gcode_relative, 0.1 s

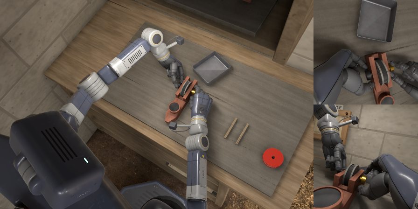R 571 21 62, 56 58 -60, 73 1 69, 21, tips 15 21 124, 15 71 125, 7 43 66, -10 41 59, -22 41 53. L 577 98 59, -60 -58 -55, -68 0 73, 22, tips 15 -20 124, 15 -72 126, 7 -43 67, -10 -42 59, -22 -40 53. Base. Camera 96 -312 1165, 28 35 -89, 56 -82 -14

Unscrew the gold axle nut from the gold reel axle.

T1 G91 G1 X0.0 Y0.4 Z0.2 A0.4 B0.6 C0.0 S21.7
T1 M100 (little) -0.1 0.4 -1.4
T2 G91 G1 X0.2 Y0.0 Z0.5 A0.0 B-0.4 C0.0 S23.1
T2 M100 (middle) 0.0 0.0 0.9
